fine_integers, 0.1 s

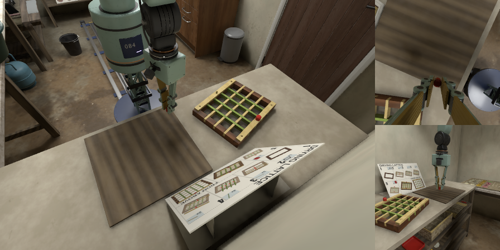R 644 -26 112, 2 -1 -100, -96 -28 -2, 21. Camera 1128 -228 680, -51 32 -80, 49 87 3
64385,-2574,11242,-25058,18852,-328,2066

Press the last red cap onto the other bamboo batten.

61307,2351,11147,-25085,18850,-30,0
